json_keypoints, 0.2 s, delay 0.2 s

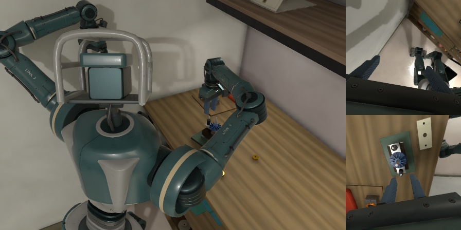R 532 -9 179, -1 0 -100, -98 18 1, 32. L 283 389 373, 0 0 -100, 0 -100 0, 110. Base. Camera -349 -486 930, 62 48 -62, 61 -79 1
{"right": {"points": [532.9, -8.7, 299.3, 557.8, -13.3, 179.1, 506.3, -3.9, 179.5]}, "left": {"points": [282.7, 389.0, 492.8, 282.8, 324.1, 372.8, 282.8, 454.1, 372.8]}, "base": [0.0, 0.0, 0.000]}

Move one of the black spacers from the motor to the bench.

{"right": {"points": [541.5, -4.0, 294.9, 567.5, -8.6, 174.9, 516.0, 0.8, 174.9]}, "left": {"points": [282.4, 388.7, 493.0, 282.5, 323.7, 373.0, 282.5, 453.7, 373.0]}, "base": [-0.2, 0.1, 0.000]}
